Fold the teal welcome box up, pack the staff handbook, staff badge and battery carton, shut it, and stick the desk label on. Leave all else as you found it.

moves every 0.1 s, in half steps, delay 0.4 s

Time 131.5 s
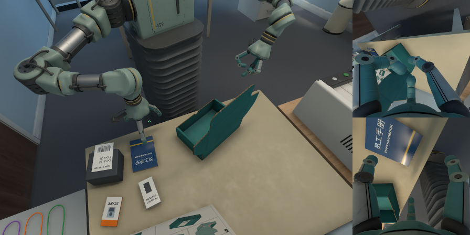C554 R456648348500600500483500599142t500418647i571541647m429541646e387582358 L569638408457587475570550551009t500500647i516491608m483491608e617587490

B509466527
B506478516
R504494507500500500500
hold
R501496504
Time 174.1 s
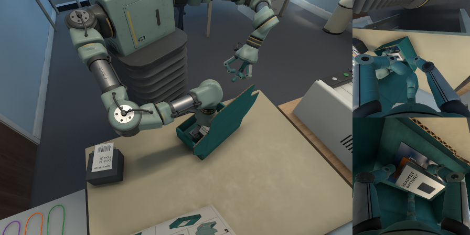C554 R522665351500600500577500564076t500454647i540523647m460523647e456601326 L558638401462587468561550562009t500500647i516491608m483491608e587587489

R470416512
R479444507
R489472504
hold
hold
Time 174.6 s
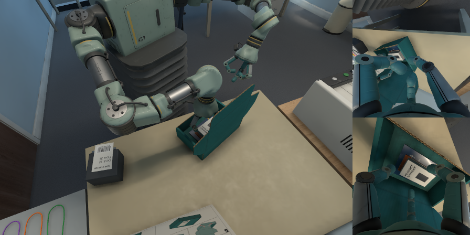C554 R519649352500600500577500564076t500454647i540523647m460523647e455592322 L558638401462587468561550562009t500500647i516491608m483491608e587587489

hold
hold
Rt500512502i496498503m504498503
Rt500534503i488495507m510494506
Rt500554497i481493508m520488508
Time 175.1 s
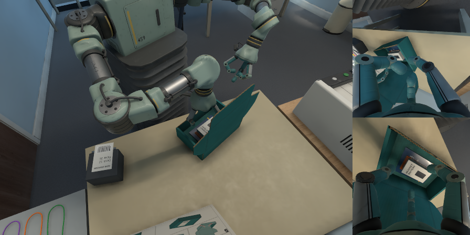C554 R517642353500600500577500564076t500454647i540523647m460523647e454587321 L558638401462587468561550562009t500500647i516491608m483491608e587587489

Rt500563482i477491505m520487506
Rt500546480m515491502
Rm508495500
Rt500505496i498499500m506497499
Rt500496503i498498497m506497497
Rt500486510i493493485m507496486
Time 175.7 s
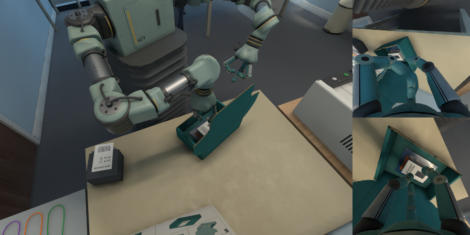C554 R517642353500600500577500564030t500509645i524518655m474514656e454587321 L558638401462587468561550562009t500500647i516491608m483491608e587587489

Rt500480511i496494467m505498467
Rt500473512i505499460m496503459
Ri508504470m491506469
Rt500483508
Rt500494502i503503495m497503497
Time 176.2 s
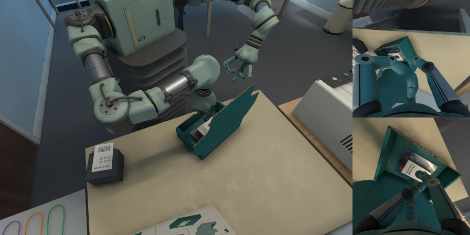C554 R517642353500600500577500564019t500525636i510510650m489506651e454587321 L558638401462587468561550562009t500500647i516491608m483491608e587587489

Rt500499500i502501497m499501498
R495492498503498497500t500499500 L494500494499502498500
R482462485520492478500i500500499m500500498 L483510463503506490500
R468426469536486458500 L469522428506514481500
R458394451548480443500 L460532395509518476500
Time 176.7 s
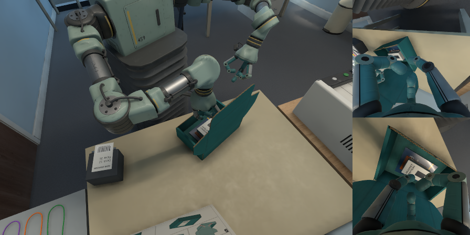C554 R517642353500600500577500564010t500501647i516509610m484509610e454587321 L558638401462587468561550562009t500500647i516491608m483491608e587587489

R455380442550478441500 L457538380508520474500
R458374440545478447500 L464542375509518476500
R466374444539478453500 L471542385506516481500
R475374445535478461500 L482530417504510486500
R484376442531480466500 L489518455
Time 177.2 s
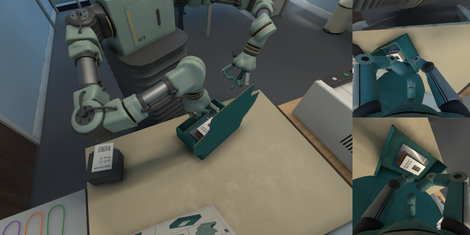C554 R513632349519596518569473567009t500500647i517509608m484509608e440590316 L554642390467591473569542559009t500500647i516491608m483491608e589589478

R506382439523484475500 L497512484
R529390435516490484500 L499518498
R556414430508494491500 L501526502
R582440430 L499530503
R604476445 L499532503
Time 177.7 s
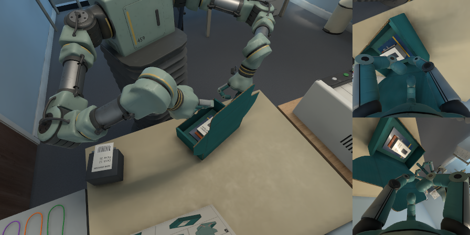C554 R508607338540579546547439564009t500500647i517509608m484509608e420589313 L550649372475595479578532554009t500500647i516491608m483491608e586593452

R614502469 L498528501
R603522499 L497524503
R584530522
R565534535
R552534541 L494512502
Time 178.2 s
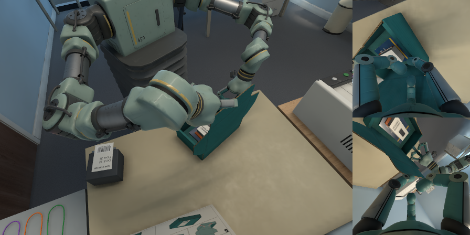C554 R522594325543574552540433562009t500500647i517509608m484509608e432578313 L550653372475595479578532554012t500496644i516491608m483491608e585596452

R541536547 Lt500513507
R532534550 Lt500514508
R520524540 Lt500512507
R508512525 Lt500513508
Lt500515508
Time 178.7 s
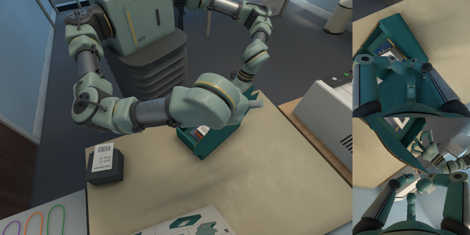C554 R537600329543575551541434563009t500500647i517509608m484509608e447578317 L551655372475594478578533554015t500491641i516491608m483491608e584597452

Lt500516509
Lt500517509
Lt500518510
Lt500519510
Lt500521510
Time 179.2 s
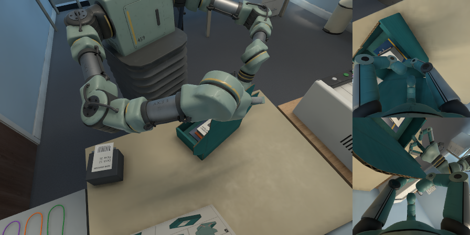C554 R541604335543575551541434563009t500500647i517509608m484509608e450582318 L550655372475594478577533554014t500492642i516491608m483491608e584597452

R494498506 Lt500522511
R484496520 Lt500523511
R471496533 Lt500524511
R464496542 Lt500525511
R462500545500502500500 Lt500526511
R462504545503506501500 Lt500527511
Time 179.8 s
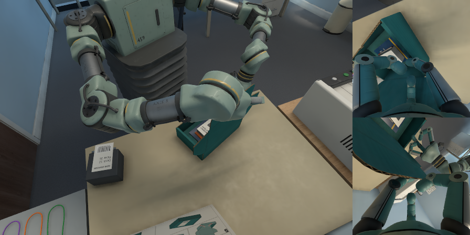C554 R541604335543575551541434563009t500500647i517509608m484509608e450582318 L550654372475594478577533554013t500495643i516491608m483491608e584597452

R464512544503512501500 Lt500527511
R464520544503522503500e464550500 Lt500528511
R466528541503532503500e460554501 Lt500529511
R469536540506538504500e460562505
R476544534504540505500 Lt500530512m494499503
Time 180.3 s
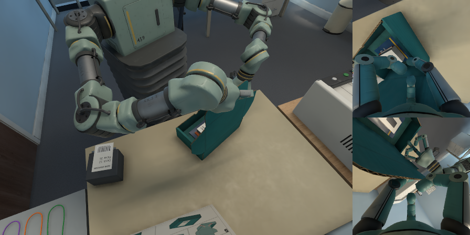C554 R535604342544575550541434562010t500500647i517509608m484509608e444586317 L550654371475594478578533554010t500496644i516491608m485491607e584597452

R484552527499538504500t500497501 Lt500531512m492498503
R491558518494536502500t500496502 Lt500532512
R498560511492534503500t500495502 Lm491498503
R501552508494528502500 L501520504504500501500t500533512
R501536504496518501500t500494503 L502522506t500533512
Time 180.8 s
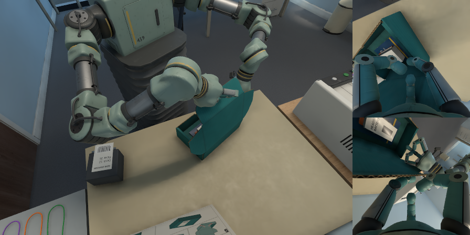C554 R529608348551574543552433553011t500503645i517509608m484509608e436596317 L550654372476594476578533553008t500497644i516491608m488492606e585597453

Rt500494503 Lt500533511m494498502
R502510499t500493504 Lt500534510
R502494499503494501500 Lt500534510m497499501
R501472502504482501500t500492504 Lt500535511m498499501
R503450497508468499500t500492504 Lt500534510
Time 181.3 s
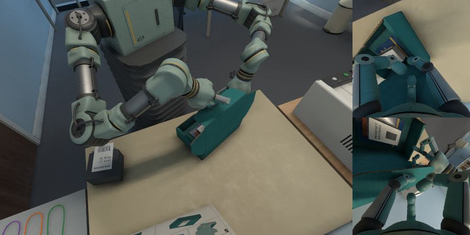C554 R528618350558576527565436541011t500503645i517509608m484509608e432602318 L549653371475594477578533553011t500499647i516491608m482491609e584597452

R509436490508456499500 Lt500534510m499499500
R507432466504450494500 Lm500499500
R499434430501448483500 Lt500532510m504501499
R482448396495454474500t500499501 Lm505501498
R464466377492464471500 Lt500531510
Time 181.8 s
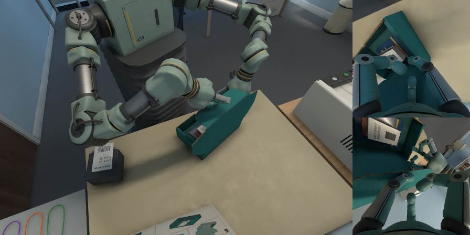C554 R527616350557576532562435544010t500499647i517509608m484509608e432601318 L549653371475594477578534553012t500499647i516491608m479489610e584597452

R450484371489472474500t500504498 Lm502501499
R440496373488480479500t500504498
R436508374489482480500t500504498 Lt500531511
R436516376489484480500
R443536382489484480500 Lt500530511
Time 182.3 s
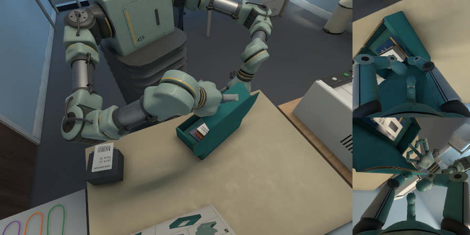C554 R526605337551570549538430560013t500495649i516509608m484509608e432592315 L549653371475594478578534553010t500499646i516491608m483490608e584597452

R451564394487486481500
R463592424488488483500
R481618462489490487500
R497628503492492490500
R510630537494494496500
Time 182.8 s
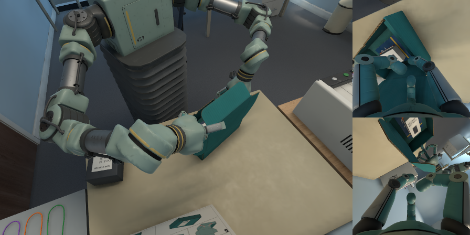C554 R514606312555566551520430569009t500500647i516509608m484509608e422588313 L549653371475594478578533553009t500500646i516491608m483490608e584597452

R516604547
R513566538 Lt500530510
hold
hold
hold
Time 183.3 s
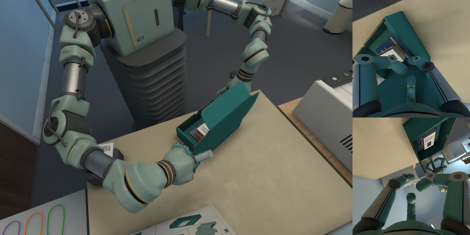C554 R509625304557564551509433574009t500500647i516509608m484509608e419597315 L549653371475594478578533554009t500500646i516491608m483490608e584597452

hold
Lt500529510
hold
R505500502
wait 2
R505498502
hold
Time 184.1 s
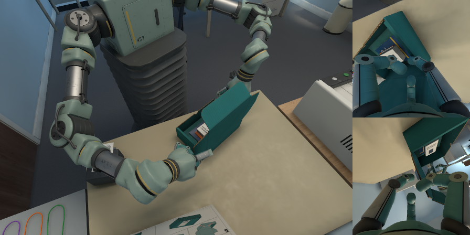C554 R511636309557564551508434575009t500500647i516509608m484509608e418602317 L549653371475594478578533554009t500499646i516491608m483490608e584597452

hold
hold
hold
Re499488496
Re495472491
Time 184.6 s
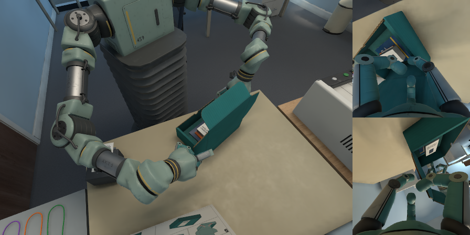C554 R512636309557564551508434574009t500500647i516509608m484509608e419602317 L549653371475594478578533554010t500499646i516491608m483490608e584597452

Re495456485
Re495452485
R501498502e494452487
Re496452489
Re499450490
Re506446487
Re507446489
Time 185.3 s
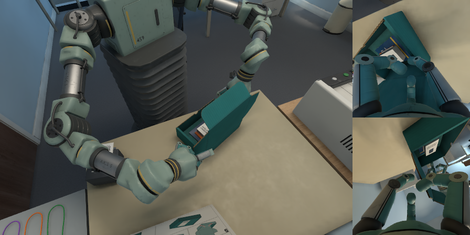C554 R512636309557564551508434575009t500500647i516509608m484509608e418597315 L549653371475594478578533554010t500499646i516491608m483490608e584597452

Re508450493 Lt500529510
Re511450494
Re515450495
Re516448497
R492498509
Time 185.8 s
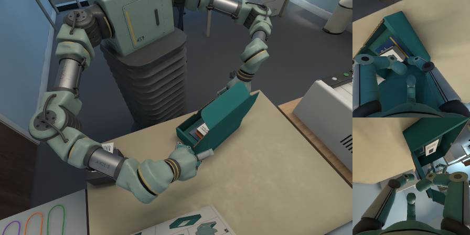C554 R512636309557564551508434574009t500500647i516509608m484509608e417587312 L549653371475594478578533554010t500499646i516491608m483490608e585597452

R475498519e478472497
R459500533501504496500e443484500
R450502547500508487500e416500501
R456500557499512479500
R466502569497516472500
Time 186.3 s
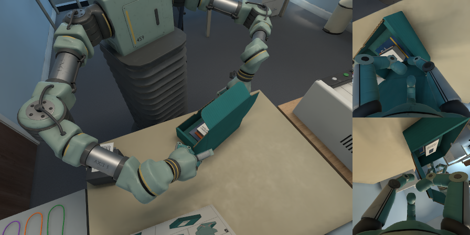C554 R512636309557564551508434574009t500500647i516509608m484509608e419577311 L549653371475594478578533554010t500499645i516491608m483490608e584597452

R482504576493524467500
R499504578487534462500t500501499
R513506574483542462500
R524506564479544463500t500502499 Lt500530511
R531502555476542468500t500502499
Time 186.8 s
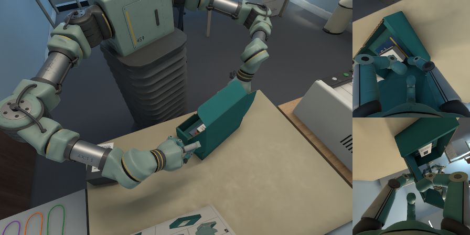C554 R504637317565559547506434575010t500499647i516509608m484509608e404577312 L549653371475594478578533553009t500499645i516491608m484490608e585597452

R540500548473540471500e551478487
R552498539469540477500
R560502526466542482500
R567504511464542489500
R571506497468540492500
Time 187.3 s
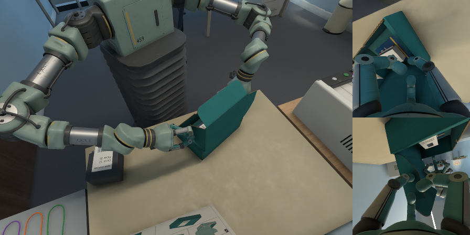C554 R506638329587545521511441580010t500500646i516509608m484509608e392580315 L549653371475594478578533553009t500500646i516491608m484490608e585597452

R571502486471534495500 Lt500529510
R566500482478528497500t500499501e592526502
R546500486e565514503 Lt500529510
Rt500498501
Rt500498501
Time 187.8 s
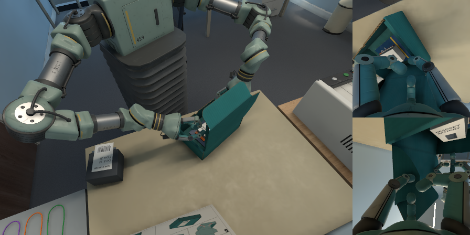C554 R516638332593534489527456586010t500501646i516509608m484509608e410579312 L549653371475594478578533554009t500500646i516491608m484490608e584597452

R496498506502498499500
R469498519509488501500e453502499
R443498526520476502500t500498502e407498500
R428496518529464505500 Lt500529510
R424494505534458507500t500498501
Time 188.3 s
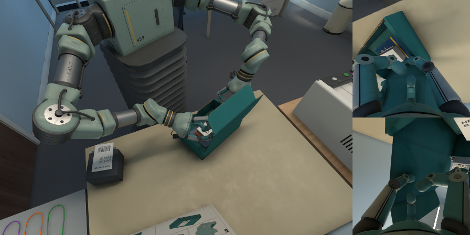C554 R524638330591531474537464586010t500501646i516509608m484509608e421582312 L549653371475594478578533553009t500499646i516491608m484490608e584597451

R433494489534454514500
R444494477532454521500
R457494466530454526500t500501499
R464494462529456530500
R457504472537470534500e474518509
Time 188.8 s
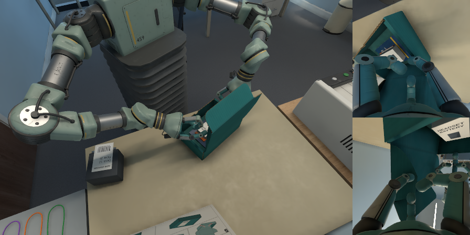C554 R516638333593534489527455585010t500500648i516509608m484509608e406581312 L549653371475594478578533553009t500499646i516491608m484490608e584597452

R446516491550488540500
R447528518556504553500
R459536540555514563500
R481536557546516573500
R500538568533516579500
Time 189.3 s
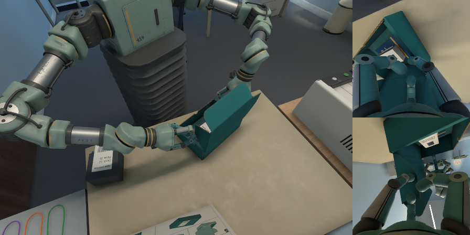C554 R505637328584547527509438578009t500500647i516509608m484509608e392581315 L549653371475594478578533554009t500499646i516491608m484490608e584597452

R509536558521512567500 Lt500528509
R509534539
R507532521503504522500
R505530513 Lt500528511
R503528508e512526498 Lt500527511
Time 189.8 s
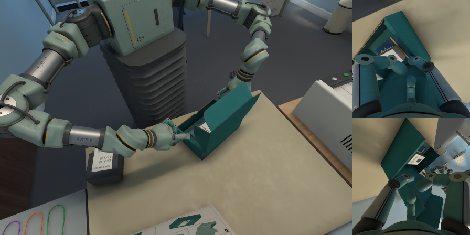C554 R497644334567562541537425554009t500500647i516509608m484509608e399571313 L549653371475594478578533554009t500499646i516491608m484490608e584597452

R502526506
R501524502 Lt500527511
R500522500
R500518500 Lt500528511
hold
